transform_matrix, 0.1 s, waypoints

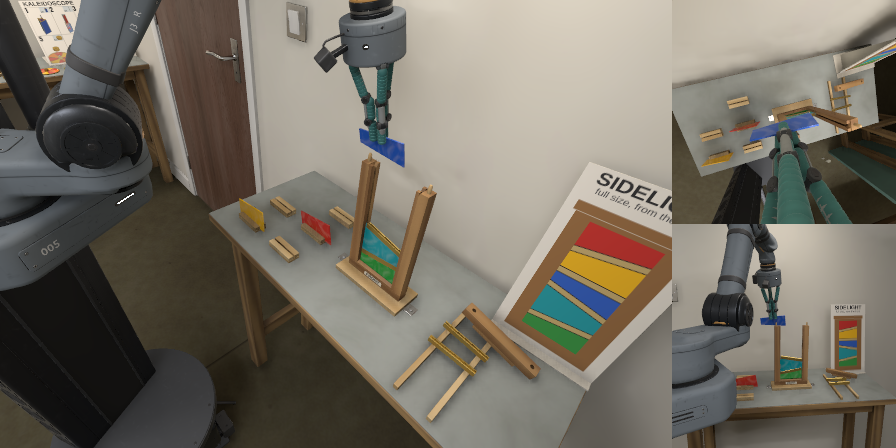R 515 377 320, 18 13 -98, 98 4 19, 8. Base. Camera 627 -220 591, -23 74 -63, 94 34 7
matrix: -0.063 0.981 0.181 0.515 0.991 0.040 0.126 0.377 0.117 0.187 -0.975 0.320; gripper: 0.008
base: 0.000 0.000 0.000

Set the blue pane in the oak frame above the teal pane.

matrix: -0.055 0.998 0.044 0.546 0.998 0.053 0.032 0.333 0.030 0.046 -0.999 0.355; gripper: 0.006
